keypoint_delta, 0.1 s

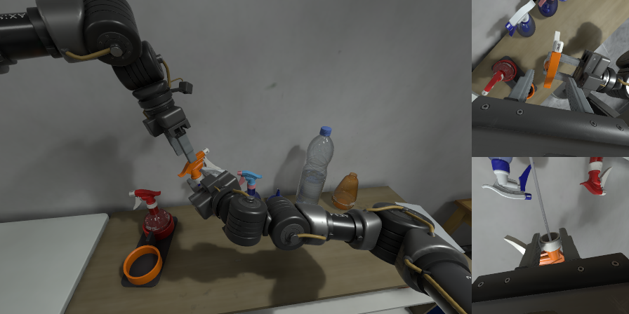R -102 352 420, -59 18 79, -75 25 -61, 32. L -125 271 419, 28 96 2, 64 -17 -75, 56. Camera 629, 0 56 83, 100 0 0

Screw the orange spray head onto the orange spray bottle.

R500500500493502494507498506 L500500500
